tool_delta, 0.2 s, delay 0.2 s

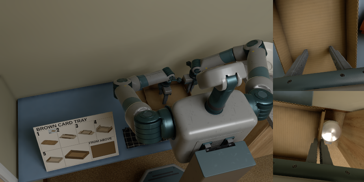R 416 1510 1070, 0 100 0, 97 0 24, 8. L 235 1536 1023, 1 100 0, 24 0 -97, 70. Base. Camera 1550, 3 82 57, 100 -4 0

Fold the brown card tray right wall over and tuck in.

R500501515500500500499 L498501510500500500501 B500500500
